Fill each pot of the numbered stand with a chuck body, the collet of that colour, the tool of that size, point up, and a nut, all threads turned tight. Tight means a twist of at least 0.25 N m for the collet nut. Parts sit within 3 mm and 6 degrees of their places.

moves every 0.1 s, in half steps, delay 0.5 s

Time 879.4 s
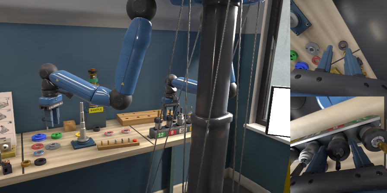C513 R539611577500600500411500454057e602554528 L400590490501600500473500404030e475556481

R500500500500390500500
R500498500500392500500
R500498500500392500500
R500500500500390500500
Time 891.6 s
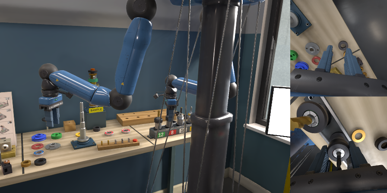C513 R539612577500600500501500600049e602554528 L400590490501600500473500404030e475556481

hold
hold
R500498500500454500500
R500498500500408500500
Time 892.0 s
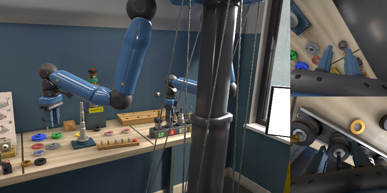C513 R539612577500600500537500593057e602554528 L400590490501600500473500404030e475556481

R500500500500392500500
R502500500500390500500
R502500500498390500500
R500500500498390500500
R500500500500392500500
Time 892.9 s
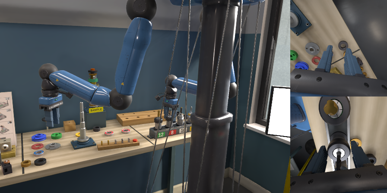C513 R539612577500600500436500577057e602554528 L400590490501600500473500404030e475556481

R500500500500390500500
R500500500500390500500
R500500500500392500500
R500500500500392500500
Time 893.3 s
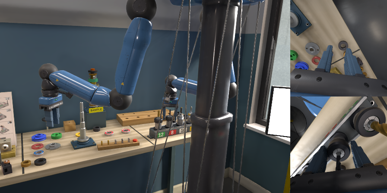C513 R539612577500600500400500504057e602554528 L400590490501600500473500404030e475556481

R500500500500390500500
R500500500500390500500
R500500500500390500500
R500500500500390500500
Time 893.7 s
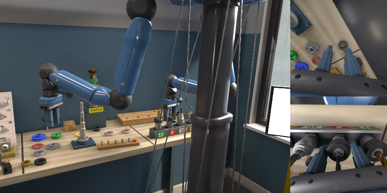C513 R539612577500600500429500429057e602554528 L400590490501600500473500404030e475556481

R500498500500392500500
R500498500500392500500
R500500500500390500500
R502500500500390500500
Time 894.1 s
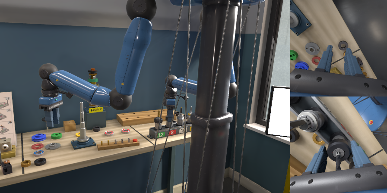C513 R539612577500600500505500400057e602554528 L400590490501600500473500404030e475556481

R500500500500392500500
R500500500500390500500
R500500500500392500460
R500500500500406500460
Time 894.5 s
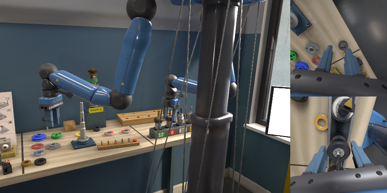C513 R539612577500600500577500437057e602554528 L400590490501600500473500404030e475556481

R500498500500424500460
R500498500500456500500
R500500500500486500460
R500500500500498500490
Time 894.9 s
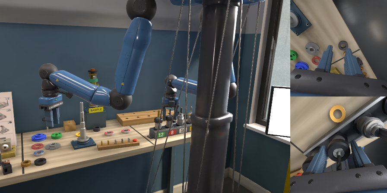C513 R539612577500600500599500515057e602554528 L400590490501600500473500404030e475556481

R500500500500500500490
R500500500500500500490
hold
hold
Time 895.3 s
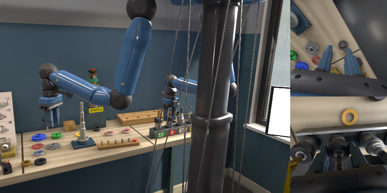C513 R539612577500600500582500557049e602554528 L400590490501600500473500404030e475556481

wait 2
R500500500500544500500
R500500500500588500500
R500500500500602500500
R500500500500602500500
R500500500500602500500
R500500500500602500500
R500500500500602500500
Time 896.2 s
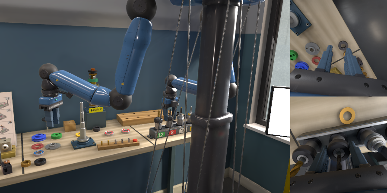C513 R539612577500600500593500537049e602554528 L400590490501600500473500404030e475556481

R500500500502604500500
R500500500502604500500
R500500500500602500500
R500500500500602500500
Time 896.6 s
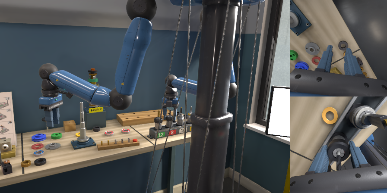C513 R539612577500600500592500462049e602554528 L400590490501600500473500404030e475556481

R500500500501604498500
R500500500500604498500
R500500500500602500500
R500500500500602500500
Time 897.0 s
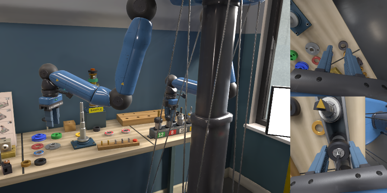C513 R539612577500600500538500408049e602554528 L400590490501600500473500404030e475556481

R500500500500604500500
R500500500500604498500
R500500500500600498500
R500500500500592500500
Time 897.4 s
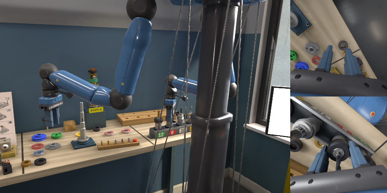C513 R539612577500600500462500408049e602554528 L400590490501600500473500404030e475556481

R500500500500582500500
R500500500500570500500
R500500500500560500500
R500500500500538500500
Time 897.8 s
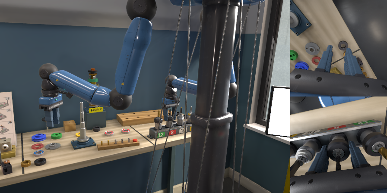C513 R539612577500600500408500461049e602554528 L400590490501600500473500404030e475556481

R500500500500516500500
hold
hold
R500500500500536500500
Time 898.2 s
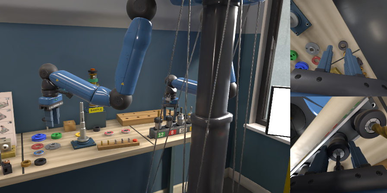C513 R539612577500600500401500515050e602554528 L400590490501600500473500404030e475556481

R500500500500564500500
R502500500500546500500
hold
R502500500500508500500
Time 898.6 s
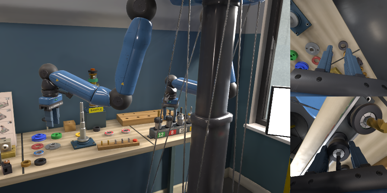C513 R539612577500600500403500526049e602554528 L400590490501600500473500404030e475556481

hold
hold
R500500500500504500510
R500500500500504500508
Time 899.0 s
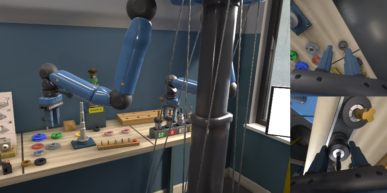C513 R539612577500600500414500552050e602554528 L400590490501600500473500404030e475556481

hold
hold
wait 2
R502494500
R502472500
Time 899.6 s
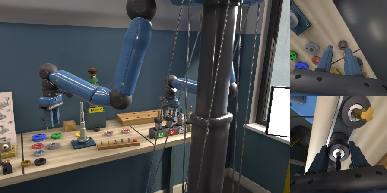C513 R539612577500600500415500553049e602554528 L400590490501600500473500404030e475556481

R500444500
R498420500
R501412504
R507440521500494498500
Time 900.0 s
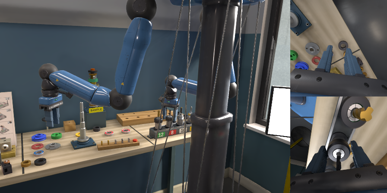C513 R539612577500600500416500554057e602554528 L400590490501600500473500404030e475556481

R512476542500488498500
R518500566498484500500
R522510583500480500500
R525522589500476500500
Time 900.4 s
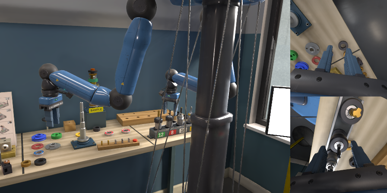C513 R539601577500600500416500554057e602554529 L400590490500600500473500404030e475556481

R525536587500476500500
R523550579502476500500
R521560571501476498500
R518572559501476498500
